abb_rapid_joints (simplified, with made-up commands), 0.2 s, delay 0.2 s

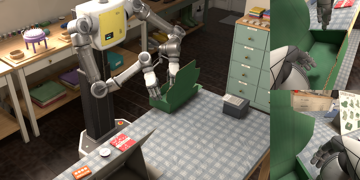R joints 24 11 -46 114 -18 -112 105, 576 -87 988, 31 22 -93, 58 -81 0, 35, tips 15 26 134, 24 77 136, 7 77 135, -11 78 131. L joints 34 44 -54 124 41 -70 39, 519 88 949, -18 -5 -98, -78 61 11, 85, tips 11 -2 133, 25 -101 135, 4 -105 136, -12 -98 132. Torso joints 847. Base. Camera 1545 -1326 2059, -57 61 -55, 74 67 -4
T_ROB_R: MoveAbsJ [24.3,11.0,-45.6,113.6,-17.7,-111.6,105.0], v10, fine, tool0;
T_ROB_R: g_MoveTo 34.7;
T_ROB_R: Set_thumb [14.6,26.5,134.0];
T_ROB_R: Set_index [24.5,77.3,135.7];
T_ROB_R: Set_middle [6.7,77.4,135.4];
T_ROB_R: Set_ring [-11.2,78.3,131.3];
T_ROB_L: MoveAbsJ [33.7,43.6,-54.1,124.2,41.2,-70.1,39.4], v10, fine, tool0;
T_ROB_L: g_MoveTo 85.2;
T_ROB_L: Set_thumb [10.6,-1.6,133.3];
T_ROB_L: Set_index [24.7,-100.8,135.2];
T_ROB_L: Set_middle [3.5,-105.2,136.1];
T_ROB_L: Set_ring [-12.4,-98.0,132.4];
Set_torso [846.9];
Set_base [0.0,0.0,0.0];

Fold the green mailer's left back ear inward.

T_ROB_R: MoveAbsJ [30.3,18.9,-51.3,119.1,-2.1,-105.6,81.3], v200, fine, tool0;
T_ROB_R: g_MoveTo 69.0;
T_ROB_R: Set_thumb [11.3,7.3,134.2];
T_ROB_R: Set_index [24.5,94.8,135.8];
T_ROB_R: Set_middle [6.7,94.9,135.5];
T_ROB_R: Set_ring [-11.2,95.3,131.3];
T_ROB_L: MoveAbsJ [36.8,58.9,-51.4,124.4,59.1,-58.4,11.0], v400, fine, tool0;
T_ROB_L: g_MoveTo 103.7;
T_ROB_L: Set_thumb [8.8,13.7,131.4];
T_ROB_L: Set_index [24.8,-115.4,133.2];
T_ROB_L: Set_middle [6.5,-116.0,133.3];
T_ROB_L: Set_ring [-11.6,-116.7,129.7];
Set_base [-0.2,0.1,0.0];
